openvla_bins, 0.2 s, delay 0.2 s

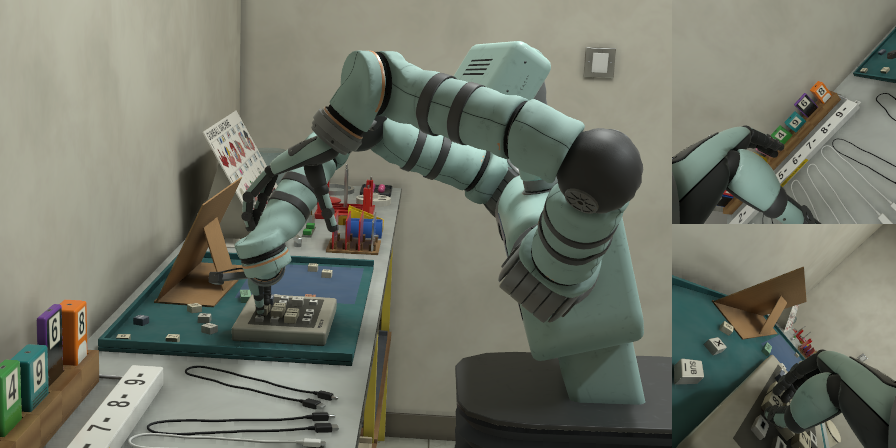R -130 139 1937, -2 84 54, 1 -54 84, 14, tips 13 26 105, 17 52 105, 3 53 105. L -54 -2 1386, -3 98 22, 100 5 -8, 81, tips 13 10 103, 18 -89 104, 3 -90 105. Base. Camera 616, 3 -98 -22

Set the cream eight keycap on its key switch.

128 127 128 126 128 128 67 128 126 128 128 129 128 128 129 128 128 128 128 128 128 128 255 128 128 128 128 128 128 128 128 128 128 128 128
